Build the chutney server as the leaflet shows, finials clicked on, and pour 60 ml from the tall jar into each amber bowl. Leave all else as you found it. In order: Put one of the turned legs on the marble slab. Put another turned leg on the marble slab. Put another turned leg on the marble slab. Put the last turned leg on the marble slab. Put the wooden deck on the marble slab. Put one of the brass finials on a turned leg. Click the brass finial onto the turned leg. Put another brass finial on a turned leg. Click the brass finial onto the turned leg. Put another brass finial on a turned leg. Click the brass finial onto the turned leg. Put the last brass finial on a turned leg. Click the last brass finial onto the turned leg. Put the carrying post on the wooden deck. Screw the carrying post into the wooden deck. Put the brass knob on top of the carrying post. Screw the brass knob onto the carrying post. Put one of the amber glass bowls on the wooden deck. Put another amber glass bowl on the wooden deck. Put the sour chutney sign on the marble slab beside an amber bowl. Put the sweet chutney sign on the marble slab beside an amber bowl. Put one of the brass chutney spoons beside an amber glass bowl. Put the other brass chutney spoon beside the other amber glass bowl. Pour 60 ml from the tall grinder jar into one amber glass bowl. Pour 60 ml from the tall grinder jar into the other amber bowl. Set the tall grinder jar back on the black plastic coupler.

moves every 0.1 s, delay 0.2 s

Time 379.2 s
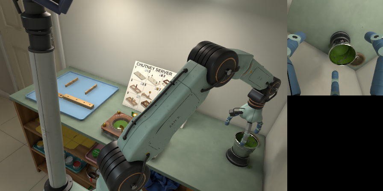C534 R620650415500600500535500594128t500428647i562537647m438536647e549554377

hold
hold
hold
hold
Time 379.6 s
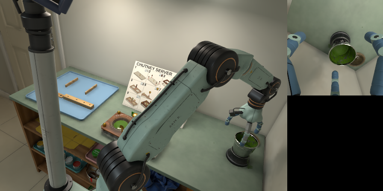C534 R620650415500600500535500594128t500428647i562537647m438536647e549554377

hold
hold
hold
hold
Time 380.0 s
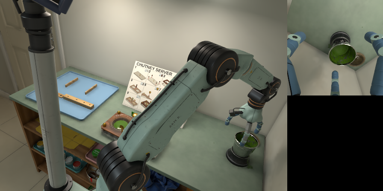C534 R620650415500600500535500594128t500428647i562537647m438536647e549554377

hold
hold
hold
hold
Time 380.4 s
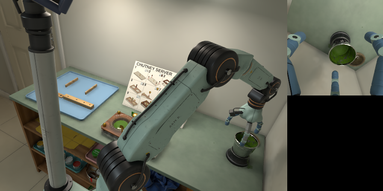C534 R620650415500600500535500594128t500428647i562537647m438536647e549554377

hold
hold
hold
hold
